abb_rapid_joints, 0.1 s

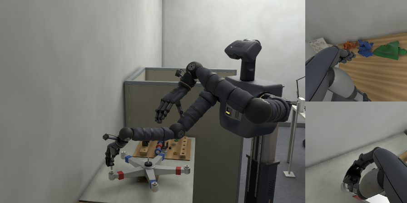R joints 44 2 -3 56 -33 -87 91, 684 -336 916, 22 1 -97, 3 -100 0, 25, tips 14 26 124, 23 66 125, 6 66 125, -10 43 56, -22 42 51. L joints 103 32 -73 103 71 -98 66, 546 96 1280, 0 0 -100, -100 0 0, 96, tips 15 12 123, 21 -106 124, 4 -106 125, -13 -107 122, -28 -104 102. Torso joints 791. Base. Camera 1134 1150 1672, -42 -87 -26, -90 43 0
T_ROB_R: MoveAbsJ [44.0,2.4,-2.7,56.2,-33.0,-87.3,91.1], vmax, fine, tool0;
T_ROB_R: g_MoveTo 24.7;
T_ROB_R: Set_thumb [14.4,26.0,124.1];
T_ROB_R: Set_index [23.3,65.6,125.3];
T_ROB_R: Set_middle [5.7,65.7,125.2];
T_ROB_R: Set_ring [-9.9,43.1,56.0];
T_ROB_R: Set_little [-22.0,42.0,50.7];
T_ROB_L: MoveAbsJ [102.9,32.3,-72.8,103.0,71.0,-97.9,66.4], vmax, fine, tool0;
T_ROB_L: g_MoveTo 96.0;
T_ROB_L: Set_thumb [15.1,12.0,123.1];
T_ROB_L: Set_index [21.1,-105.7,124.2];
T_ROB_L: Set_middle [4.0,-106.2,125.3];
T_ROB_L: Set_ring [-12.5,-106.9,121.5];
T_ROB_L: Set_little [-28.1,-104.4,102.2];
Set_torso [790.7];
Set_base [0.0,0.0,0.0];

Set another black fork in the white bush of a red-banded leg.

T_ROB_R: MoveAbsJ [43.9,2.6,-2.7,54.8,-32.8,-85.6,91.5], vmax, fine, tool0;
T_ROB_R: g_MoveTo 9.9;
T_ROB_R: Set_thumb [18.0,60.0,110.2];
T_ROB_R: Set_index [21.1,47.7,118.6];
T_ROB_R: Set_middle [5.3,48.4,118.2];
T_ROB_R: Set_ring [-10.2,42.6,55.8];
T_ROB_R: Set_little [-21.5,41.6,51.0];
Set_base [0.1,0.0,0.0];
